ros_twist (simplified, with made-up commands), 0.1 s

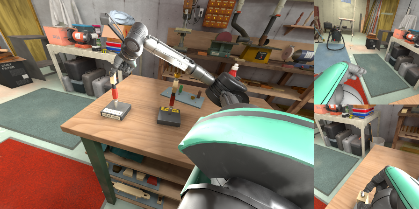R 553 -357 1131, 46 35 -82, 55 -84 -5, 7, tips 16 30 125, 16 61 126, 7 44 66, -10 42 59, -22 41 54. L 448 54 1235, 38 -65 -66, -91 -38 -15, 96, tips 15 12 123, 21 -106 124, 4 -106 125, -13 -107 122, -28 -104 102. Base. Head -52 30. Camera 109 -72 1320, 47 -68 -56, -78 -62 9

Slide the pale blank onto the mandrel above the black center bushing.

right_twist: {linear: {x: 0.001, y: -0.004, z: -0.005}, angular: {x: 0.00, y: 0.00, z: 0.00}}
right_gripper: {position: 0.000}
right_thumb: {thumb_x: 0.000, thumb_y: 0.000, thumb_z: 0.000}
right_index: {index_x: 0.000, index_y: 0.000, index_z: 0.000}
right_middle: {middle_x: 0.000, middle_y: 0.000, middle_z: 0.000}
right_ring: {ring_x: 0.000, ring_y: 0.000, ring_z: 0.000}
right_little: {little_x: 0.000, little_y: 0.000, little_z: 0.000}
left_twist: {linear: {x: 0.000, y: 0.000, z: 0.000}, angular: {x: 0.00, y: 0.00, z: 0.00}}
left_gripper: {position: 0.096}
left_thumb: {thumb_x: 0.000, thumb_y: 0.000, thumb_z: 0.000}
left_index: {index_x: 0.000, index_y: 0.000, index_z: 0.000}
left_middle: {middle_x: 0.000, middle_y: 0.000, middle_z: 0.000}
left_ring: {ring_x: 0.000, ring_y: 0.000, ring_z: 0.000}
left_little: {little_x: 0.000, little_y: 0.000, little_z: 0.000}
cmd_vel: {linear: {x: 0.000, y: 0.000}, angular: {z: 0.00}}
head: {pan: 0.00, tilt: 0.00}
